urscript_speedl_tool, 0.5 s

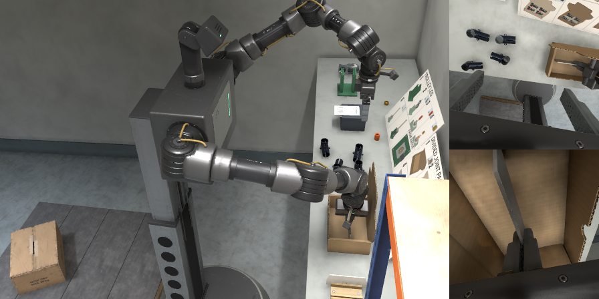R 359 1337 1255, 5 94 34, -99 0 16, 2. L 433 1008 1480, 0 100 0, -24 0 -97, 110. Base. Camera 1394, -5 62 79, 100 7 0

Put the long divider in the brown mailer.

speedl(in_tool([0.008, 0.000, 0.022, 0.00, 0.00, 0.00]), a=5) # right
rq_move(255) # right
speedl(in_tool([0.000, 0.000, 0.000, 0.00, 0.00, 0.00]), a=5) # left
rq_move(0) # left
set_base([0.000, 0.000, 0.000])
